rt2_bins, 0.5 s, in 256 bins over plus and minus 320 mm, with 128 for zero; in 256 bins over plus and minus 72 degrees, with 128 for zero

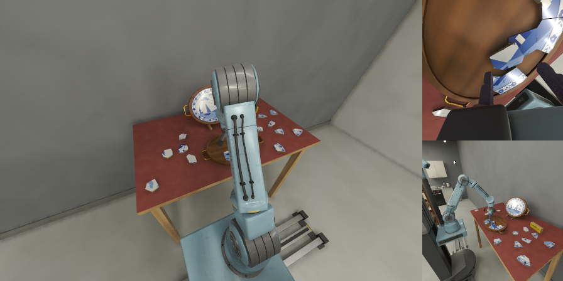R 489 -168 70, -5 -19 -98, -66 -73 17, 70. Base. Camera 15 152 626, 66 -29 -69, -40 -92 0

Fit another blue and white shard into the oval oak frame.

0 128 128 126 127 129 138 7 128 128 128
